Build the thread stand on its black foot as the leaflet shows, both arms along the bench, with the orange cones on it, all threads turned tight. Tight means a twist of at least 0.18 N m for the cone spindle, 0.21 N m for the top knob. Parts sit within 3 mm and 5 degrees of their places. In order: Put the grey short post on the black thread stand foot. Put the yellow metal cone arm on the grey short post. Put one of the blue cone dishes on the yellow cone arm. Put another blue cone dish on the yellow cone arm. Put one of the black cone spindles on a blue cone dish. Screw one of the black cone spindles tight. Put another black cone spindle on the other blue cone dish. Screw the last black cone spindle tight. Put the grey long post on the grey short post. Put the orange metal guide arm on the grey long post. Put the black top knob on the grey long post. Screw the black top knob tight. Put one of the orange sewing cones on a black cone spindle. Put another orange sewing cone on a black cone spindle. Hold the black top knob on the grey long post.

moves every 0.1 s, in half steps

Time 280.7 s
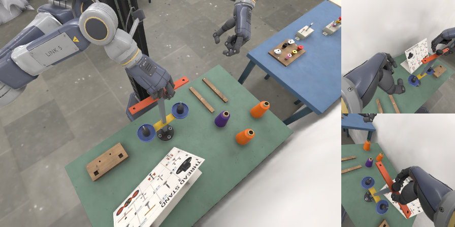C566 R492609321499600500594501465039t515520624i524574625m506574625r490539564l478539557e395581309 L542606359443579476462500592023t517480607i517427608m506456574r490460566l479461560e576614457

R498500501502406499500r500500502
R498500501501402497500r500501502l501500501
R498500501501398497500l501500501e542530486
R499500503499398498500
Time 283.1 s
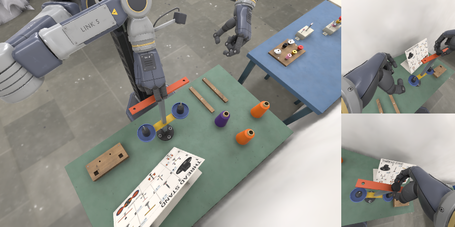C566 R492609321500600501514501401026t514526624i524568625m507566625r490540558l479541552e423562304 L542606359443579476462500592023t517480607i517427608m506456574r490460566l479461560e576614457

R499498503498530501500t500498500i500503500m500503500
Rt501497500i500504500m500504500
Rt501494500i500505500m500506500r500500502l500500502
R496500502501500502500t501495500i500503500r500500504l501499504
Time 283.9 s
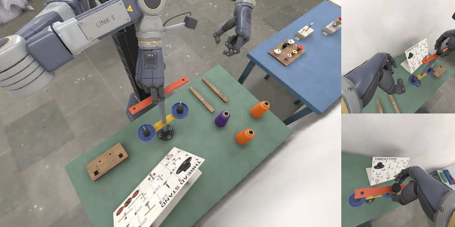C566 R492609321499600500501500400039t515520624i524574625m507574625r490540563l478539556e428560304 L542606359443579476462500592023t517480607i517427608m506456574r490460566l479461560e576614457

R496500502502484499500r500500502
R496500502502444499500r500500502l501500502e438534495
R496500502502412499500
R496498500501404497500r500501501
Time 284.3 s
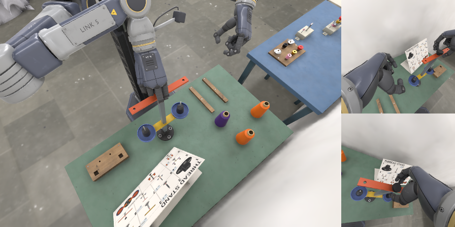C566 R492609321499600502538502407039t515519624i523574625m507574625r490539565l479539559e416566304 L542606360443578476462500592023t517480607i517427608m506456574r490460566l479461560e576614457

R496498500501406497500r500501501
R496500502499406498500
R500500500499404498500
R500498500501404497500
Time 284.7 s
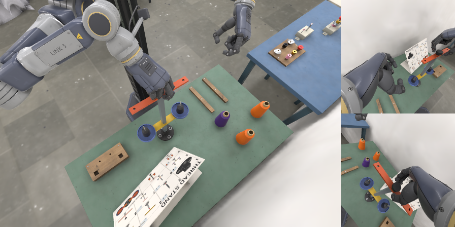C566 R491609321498600501586502448039t515519624i523574625m507574625r490540566l479539559e398583308 L542606359443579476462500592023t517480607i517427608m506456574r490460566l479461560e576614457

R498498501501404497500
R498500501501402497500
R498500501501398497500
R499500503499398498500e549510482
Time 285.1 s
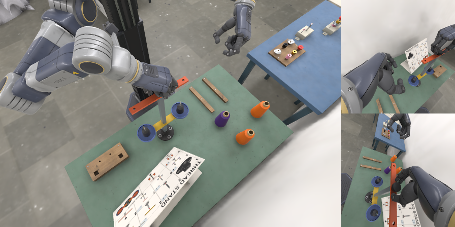C566 R492609321499600502595500530039t515519624i523574625m507574625r490540566l479539559e401595309 L542606359443579476462500592023t517480607i517427608m506456574r490460566l479461560e576614457

R499500503499398498500t500503500i500497500m500497500e560488476
R499500503499398498500t500505500i500496500m500495500
R499498503499402498500i500496500e570470478
R499498503500438500500t500504500i500496500m500495500e544460485
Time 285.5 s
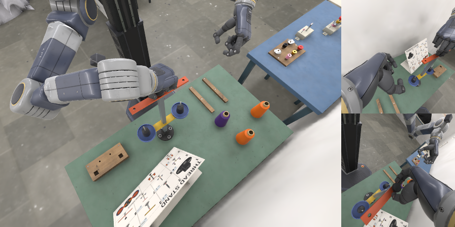C566 R492609321500600502555499584033t515523624i523571625m507570625r490540566l479539559e415591304 L542606359443579476462500592023t517480607i517427608m506456574r490460566l479461560e576614457

R498498501500484500500t500503500i500496500m500496500
R496500502498536501500t500503500i500496500
R496500502498580501500t500504499i500498499m500498499e429500516
R496500500498600501500t502519495i499492498m499491497r500500498l500500498e421508523
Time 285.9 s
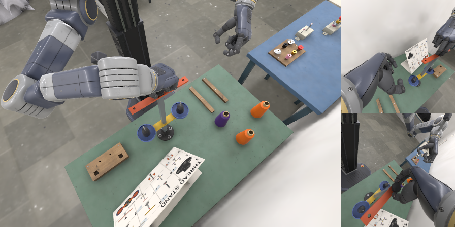C566 R492609321499600501564500576027t514525624i524567625m507567625r490540566l479539559e408589305 L542606359443579476462500592023t517480607i517427608m506456574r490460566l479461560e576614457

R496498500500602500500t505531489i498486496m499486494r500500497
R499498503500602500500t505532488i498485495m499484493l501500497
R501498502498602501500t505530489m499484493r500500497e451460518
R501498502498598501500t504527491i498486496m499485495r500500497l501500498
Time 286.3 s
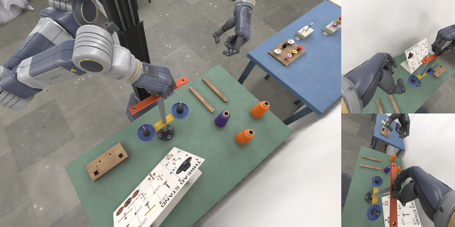C566 R492609321499600501600501508023t514528624i523566625m506566625r491540563l479539556e395586310 L542606359443579476462500592023t517480607i517427608m506456574r490460566l479461560e576614457

R499498503500594500500t504523493i499489497m500487496l500500498
R497498504500594500500t504519494i499491498m500490497r500500497l500500498e519442489
R499500503500594500500t503515496i499493498m500492497l500500498e555464475
R501500502500594500500t502510498i499495499m500494498r499500497l500501498
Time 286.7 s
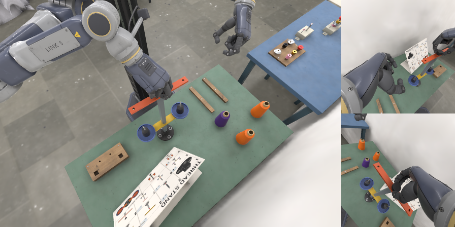C566 R491609321499600501580501441024t515527624i524566625m506566625r491540559l479539554e399575308 L542606359443579476462500592023t517480607i517427608m506456574r490460566l479461560e576614457

R501498502501598502500t501507498i499496499m500495498l500501498
R499500503499602503500t501504499i500498499m500498499r500500499l500500499
R499500503499602503500t500501500i501500500m499500500r501500501l500499501e626446492
R499498503499580503500t501500500i500502500m500502500
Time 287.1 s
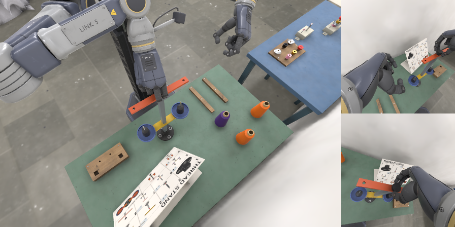C566 R492609321500600501517501401026t515525624i524566625m506566625r491540558l479540552e422562304 L542606359443579476462500592023t517480607i517427608m506456574r490460566l479461560e576614457

R497498504499538503500t501499500i500503500m500503500
R495500503501486502500t501497500i499504500m500504500
R494500501502436499500t500494500i500506500m500506500r500500502l501500502e428522501
R494500501502408499500t500495500i500504500r499500503l501499502
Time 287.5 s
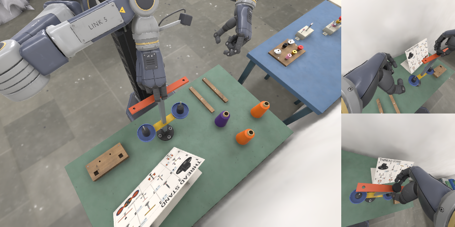C566 R492609321499600501523502403034t515522624i524571625m506571625r491540559l479539554e420563304 L543606360443578476462500592023t517480607i517427608m506456574r490460566l479461560e576614457

R496498500502400499500t500497500r499500503l501499503e384560513
R498498501501400497500i500501500m501501500l500500502
R498500501499402498500r500500502l500500502e411566528
R500500500499406498500r500500502l500500502
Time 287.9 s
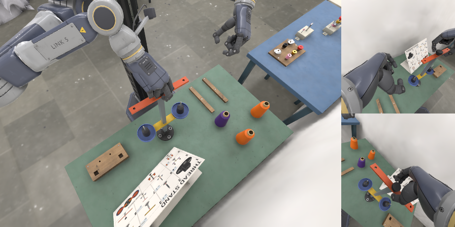C566 R491609321498600501584502445040t515519624i524574625m506574625r490540563l479539557e398576308 L542606359443579476462500592023t517480607i517427608m506456574r490460566l479461560e576614457

R501498502501408497500t500501500r500500502
R499498503503406496500r500500502
R498498501503402496500l500500501e517548498
R498500501501400497500
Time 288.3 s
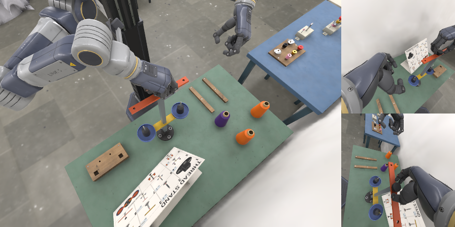C566 R492609321499600502599501515039t515520624i524574625m507574625r490540565l479538559e396589310 L542606359443579476462500592023t517480607i517427608m506456574r490460566l479461560e576614457

R498500501499400498500l500501501
R499500503499398498500t500505500i500496500m500495500e571496475
R499500503499398498500
R499498503499408498500t500505500i500496500m500495500e575484479
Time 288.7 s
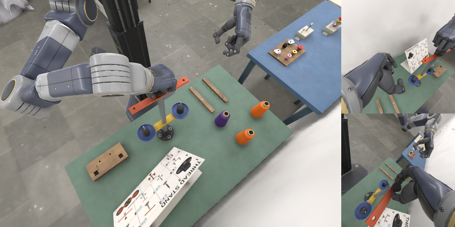C566 R492609321500600501560499580032t515524624i524571625m507570626r490540565l479539559e411591305 L542606359443579476462500592023t517480607i517427608m506456574r490460566l479461560e576614457

R499498503500446500500t500504500i500496500m500495500
R499498503500484500500t500504500i500496500
R496500502500498500500t500507498i499498499m500496498
Rt502521494i498492498m499490496r500501498l500500498
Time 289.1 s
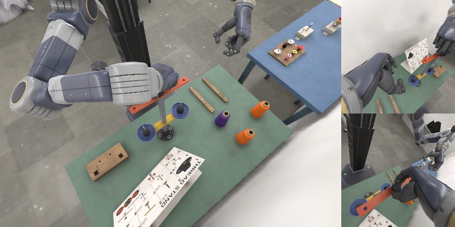C566 R492609321500600502539499592026t515526625i524567625m507567626r490540565l479539560e416590303 L542606359443579476462500592023t517480607i517427608m506456574r490460566l479461560e576614457

R498500501t503531488i498487496m499485493r500500497
R501498502500504500500t503529489l501500497
R499498503498536501500t502527490i499487496m500485494r500500497
R498498501498576501500t501518495i499491498m500489496r500500497l501501498e435504515
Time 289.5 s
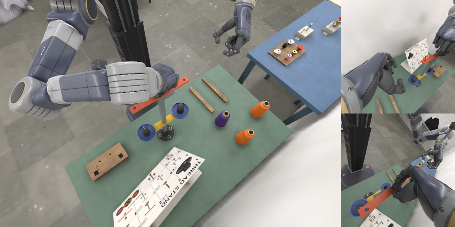C566 R492609321499600502543499590023t516529624i524567625m506567625r490540563l479539557e414590304 L542606359443579476462500592023t517480607i517427608m506456574r490460566l479461560e576614457

R496498500500598500500t501516495i499492498r500500497l500500498
R495498503500602500500i499493498m499491497r500500497l500500498e420492525
R496498502498602501500t501516495l500500498
R501498502498602501500t501515496i499494499r500501498l500501498
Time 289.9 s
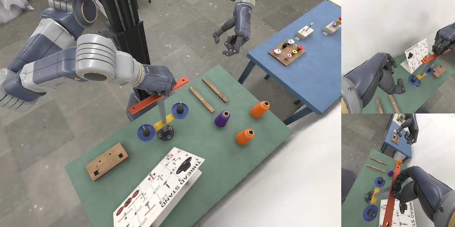C566 R491609321499600501596501529024t515528624i524566625m506567625r491540559l479540554e397588309 L542606359443579476462500592023t517480607i517427608m506456574r490460566l479461560e576614457

R501498502500598500500l500501498e462444514
R499498503500594500500r499501498l500501498
R499498503500592500500t502515496r499501499
R499500503500590500500t502514496m500492497l500501499e549460478
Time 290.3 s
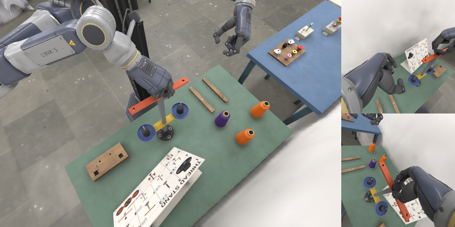C566 R492609321499600501594501466024t515527624i524566625m506567625r490541557l478541552e394574310 L542606359443579476462500592023t517480607i517427608m506456574r490460566l479461560e576614457

R499500503501592502500t502513497i499495499m500493498r500502499e585484465
R501498502501596502500i499496499
R501500502499600503500t501508498i499497499m500496499r500501500
R499500503499602503500t500502500i500499500m500499500r500499501
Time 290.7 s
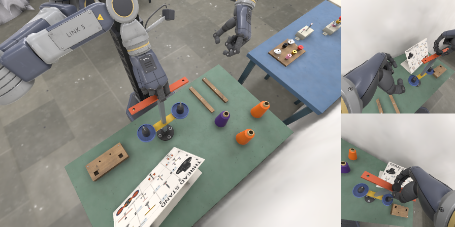C566 R492609321500600501539501408025t515527624i524566625m506567625r490543556l478542551e415566304 L542606359443579476462500592023t517480607i517427608m506456574r490460566l479461560e576614457

R497498504499586503500t500499500i500501500m500501500e600452500
R497498504499548503500t500498500i500503500m500503500r500499500
R496500502501500502500t501497500i500504500m500504500
R496500500503446501500t501494500i500506500m500505500r500499501l500499501
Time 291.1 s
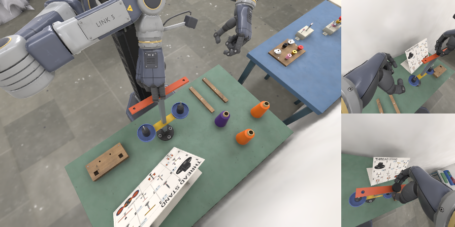C566 R492609321500600501504501400030t515524625i524569625m506570626r490541557l478542551e427560304 L543606360443579476462500592023t517480607i517427608m506456574r490460566l479461560e576614457

R493500499502410499500t500495500i500504500r500500504l500498504
R494500501501400497500r500499504l500499503
R496498502501400497500t500499500i500501500r500499506l501499505
R498498501499402498500l501499504e408568528
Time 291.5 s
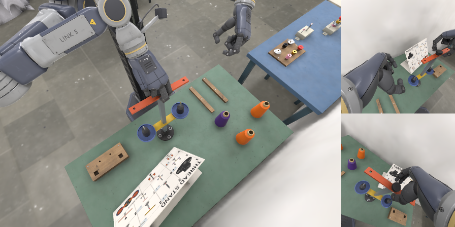C566 R491609321499600502569502428039t515520625i524573625m506574626r490540561l478540555e404573306 L542605359443579476462500592023t517480607i517427608m506456574r490460566l479461560e576614457

R500498500499404498500r500500504l501499504
R501498502501406497500l500500502e460564519
R498500501503408496500r500500502
R498498501501404497500l500500501
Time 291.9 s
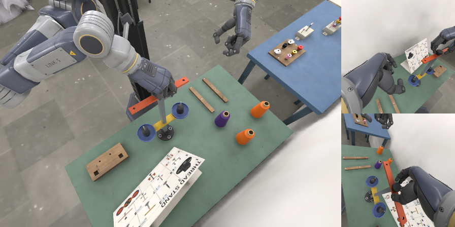C566 R492609321499600502600501491039t515519625i524574625m506574626r490540565l479539559e395587310 L542606359443579476462500592023t517480607i517427608m506456574r490460566l479461560e576614457

R500498500501400497500
R499500503501398497500e554522482
R499500503499398498500t500504500i500497500m500496500e558494477
R499500503499398498500t500506500i500496500m500494500
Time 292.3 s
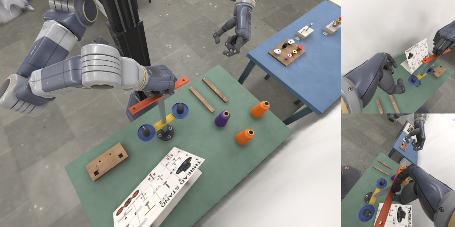C566 R492609321500600502577499564038t515520625i524573625m506573626r490540566l479539560e405592306 L542606359443579476462500592023t517480607i517427608m506456574r490460566l479461560e576614457

R499500503499404498500i500496500e583486477
R499498503500438500500t500505500i500496500m500495500
R498498501500484500500t500504500i500496500e509478495
R496500502498536501500t500506499i499498500m500497499e457474505
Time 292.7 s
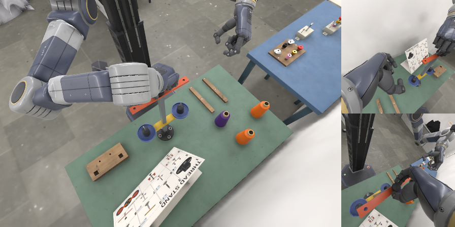C566 R492609321499600502540498592028t515525625i524568625m506568626r490540566l479539560e415588303 L542606359443579476462500592023t517480607i517427608m506456574r490460566l479461560e576614457

R495500503498580501500t502519494i499493498m500491496r500500498l500500498
R494500501498600501500t504529489i498488496m500486493r500500497l501500497
R497498499500602500500t503524492i499490497m500488495r500500497
R501498502500602500500t503522493i499489497m499487495r500500497l501501497
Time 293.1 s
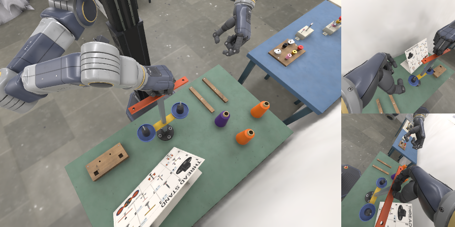C566 R491609321499600501589500545024t515528624i524567625m507567625r490540564l479539557e399587308 L542605359443579476462500592023t517480607i517427608m506456574r490460566l479461560e576614457

R501498502498602501500t503521494i499490498m499487496r500500497
R499498503498598501500t503519494i498491498m499489496r500500497l500500498e465436515
R499498503499592498500t503517495i498493498m500491497r500500497l500500498
R499498503500588500500t502514496i499495498m500492497l500500498
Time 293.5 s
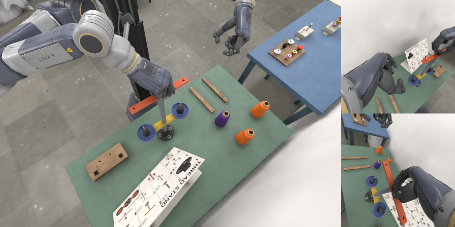C566 R492609321499600501596501473024t515528624i524566625m506566625r490540560l479540554e391574312 L542606359443579476462500592023t517480607i517427608m506456574r490460566l479461560e576614457

R499498503500588500500t502512497i499496499m500493498r500501497l500501498e551452481
R501498502500592500500t502510497m500494498l500501498e586480466
R501498502500596500500t502512497m500493498e611486462
R501498502501600502500t501507499i500497500m500496499e628472471
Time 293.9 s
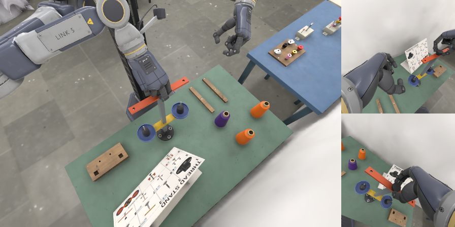C566 R492609321500600501556501417025t515527624i523567625m506567625r491541557l479541552e407567306 L542606359443579476462500592023t517480607i517427608m506456574r490460566l479461560e576614457

R499498503499602503500t500502500i500499500m500499500r500500501l500500501
R497498504499588503500t500499500i500501500m500501500e605456500
R497498504499548503500t501498500i500503500m500503500
Rt502497500i500504500m500504500
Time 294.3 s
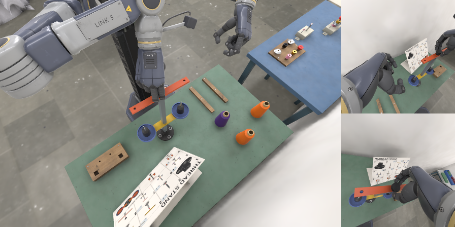C566 R492609321500600501500501400028t514525625i524568625m507568626r491540558l478541553e428559304 L543606360443579476462500592023t517480607i517427608m506456574r490460566l479461560e576614457

Rt501494500i500506500m500506500r500500501l500499501
Rt500495500i500504500r500500503l500500503
Rt500497500r500500504l500500503
R499500503l500500503
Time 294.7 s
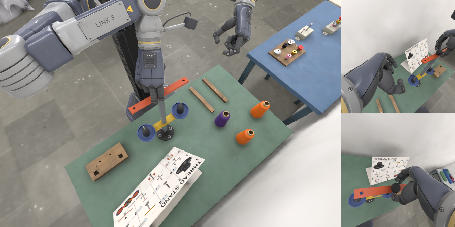C566 R492609321500600501499501400039t515520625i524574625m507574626r491540561l478541555e428559304 L542606359443579476462500592023t517480607i517427608m506456574r490460566l479461560e576614457

R499502503
R497504504502498499500r499500502l500500502
R496504502502466499500
R496502502502426499500r500500502
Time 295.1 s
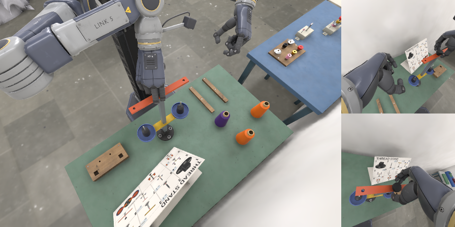C566 R492610321499600502510502401039t515519625i524574625m507574626r490540564l478540558e425561304 L542606360443579476462500592023t517480607i517427608m506456574r490460566l479461560e576614457

R496498500501408497500r500500502l500500501
R496498500500406496500r500500502e395582512
R496498500499408498500
R498498501499406498500l501499501
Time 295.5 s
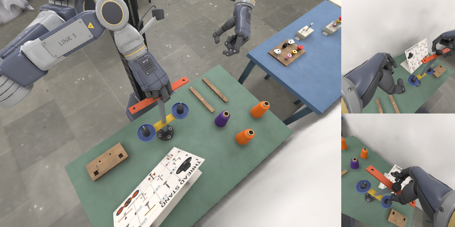C566 R491610321499600502572502431040t515519625i524574625m507574626r490540566l478540558e403576306 L542606359443579476462500592023t517480607i517427608m506456574r490460566l479461560e576614457

R500498500501406497500
R498498501501406497500
R498500501501404497500t500509500i500492500m500491500
R498500501501402497500t500513500i500488500m500487500
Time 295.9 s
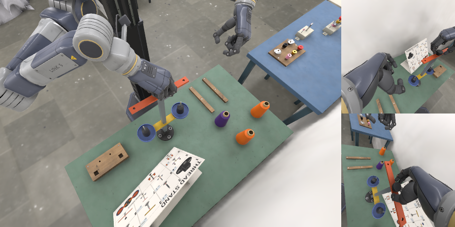C566 R492610321499600502600501497036t515521625i524572625m507572626r490540566l479539559e397591310 L542606359443579476462500592023t517480607i517427608m506456574r490460566l479461560e576614457

R499500503500420496500t500507500i500494500m500494500e528524494
R499500503499460498500t501509497i499498498m499497497r500500499l500500499
Rt502524491i498491496m499491494r500500497l500500498
Rt503536484i498483494m499484492l501500497
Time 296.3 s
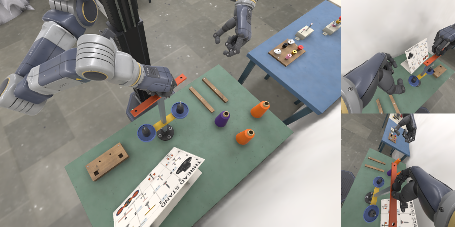C566 R492610321499600502594500533025t516528624i524568625m506567625r490540565l479540558e400594309 L542606359443579476462500592023t517480607i517427608m506456574r490460566l479461560e576614457

Ri498482494r500500497
Rt503535485i497480494m500482493r500500497l501501498
Rr500500497l500500498
Rr500500497l500500498
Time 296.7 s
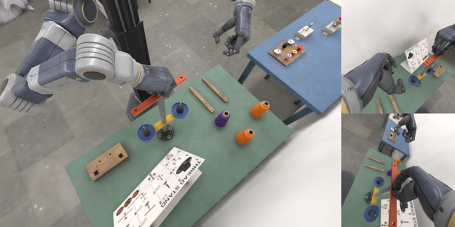C566 R492610321500600502594500533023t516529624i524567625m506566625r490540561l479540555e400594309 L542606359443579476462500592023t517480607i517427608m506456574r490460566l479461560e576614457

Rt503535484m499482492r500500497l500500498
hold
Rr500501498l500501498
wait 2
R499496503t502535484r500501499l500501499
hold
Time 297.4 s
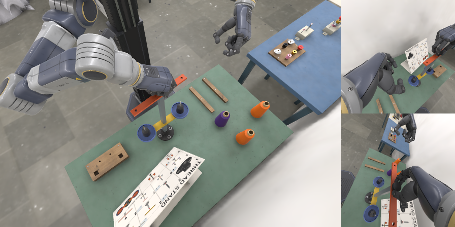C566 R492610321499600502594500533023t515529624i524567625m506566625r490541557l478541552e400594309 L542606359443579476462500592023t517480607i517427608m506456574r490460566l479461560e576614457

hold
R497496504500512500500i498480493r499501499
R497496504500524500500
R496498502498528501500
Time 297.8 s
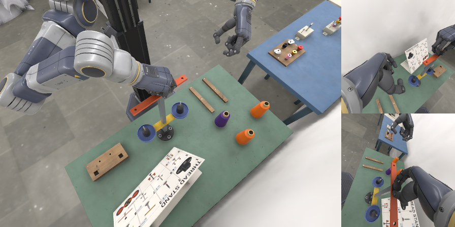C566 R492610321500600502597500524023t514529624i525567625m506566625r490542556l478542551e399594310 L542606359443579476462500592023t517480607i517427608m506456574r490460566l479461560e576614457

R498498501500526500500
R499496503500526500500
R499496503498528501500
R499496503498528501500
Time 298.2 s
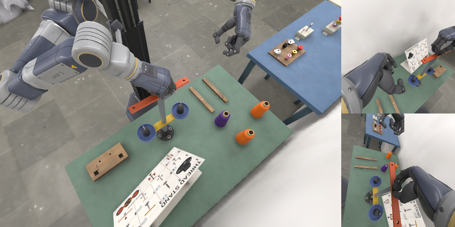C566 R492610321500600502600500503023t512529624i525566625m506567625r490542556l478542551e397592310 L542606359443579476462500592023t517480607i517427608m506456574r490460566l479461560e576614457

R499496503500526500500t507532487i496484495m500483493r500501499e493482499
R498496501500526500500t508535485i496482494m500481492
R498496501500528500500m499481492
R499498503500528500500t508536484
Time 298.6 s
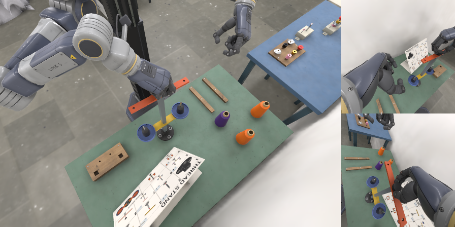C566 R492610321500600502598500482023t511528624i524566625m507567625r490543556l478542551e395589310 L542606359443579476462500592023t517480607i517427608m506456574r490460566l479461560e576614457

R498498501498526501500t509536484
hold
R497496504500504500500
hold
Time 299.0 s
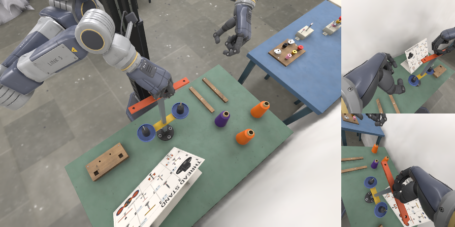C566 R492610321500600502596501471023t512529624i524566625m506567625r490543556l478542551e395587310 L542606359443579476462500592023t517480607i517427608m506456574r490460566l479461560e576614457

R498498501
R498498501500502500500
R498496501500508500500
R498496501498516501500
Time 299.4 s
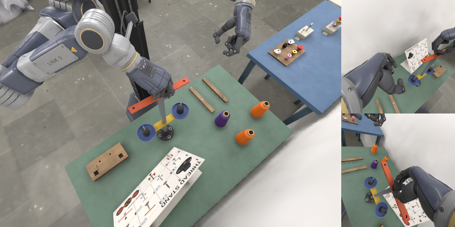C566 R492610321500600502595500469023t512529624i524566625m506567625r490543556l478542551e395587310 L542606359443579476462500592023t517480607i517427608m506456574r490460566l479461560e576614457

R499498503498520501500t510536484i497481493
R499496503500518500500e507478496
R496496502500510500500
hold
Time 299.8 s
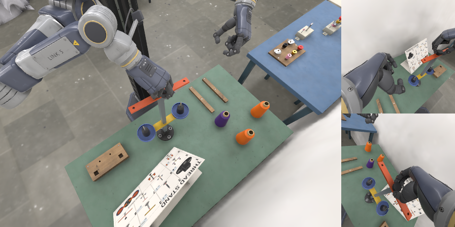C566 R492610321500600501591500458023t512528624i524566625m506567625r490543556l478542551e396583309 L542606359443579476462500592023t517480607i517427608m506456574r490460566l479461560e576614457

hold
hold
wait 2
R498496501501502502500t511536484
hold
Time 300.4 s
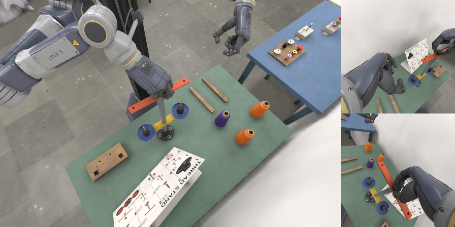C566 R492610321500600502591501458023t513528624i524566625m506567625r490543556l478542551e396583309 L542606359443579476462500592023t517480607i517427608m506456574r490460566l479461560e576614457

hold
hold
R497496504500508500500
R497496504500516500500
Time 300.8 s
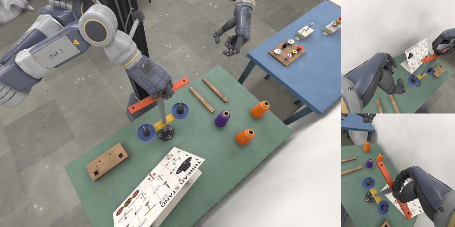C566 R491610321500600502589501455023t514528624i524566625m506566625r490543556l478542551e396583309 L542606359443579476462500592023t517480607i517427608m506456574r490460566l479461560e576614457

R499496503498520501500
R499496503498518501500
R498496501500512500500
hold
